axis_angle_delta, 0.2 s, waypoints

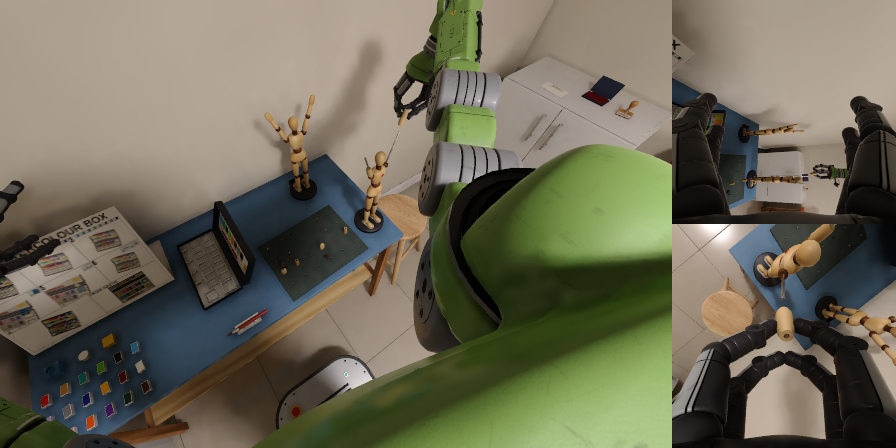R 566 -577 1167, 9 27 -96, 50 82 28, 12, tips 18 -12 146, 18 16 147, -18 6 144, -18 -6 144. L 615 277 1247, 80 -57 -19, -3 -35 94, 126, tips 19 74 147, 18 -74 146, -18 -74 147, -18 74 147. Base. Head -33 57. Camera 93 -40 1642, 45 -29 -84, -54 -84 0

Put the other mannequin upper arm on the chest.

right position: -0.8 0.4 -0.3; rotation: 0.99 -0.01 -0.17 3.0; gripper: 0.0; thumb: 0.0 1.2 -0.6; index: 0.0 -1.8 -0.7; middle: 0.0 -0.7 -0.3; ring: 0.0 0.7 -0.3
left thumb: 0.0 0.1 0.0; middle: 0.0 0.0 0.0; ring: 0.0 0.0 0.0
base: 0.0 0.0 0.0
head: 0.1 0.0
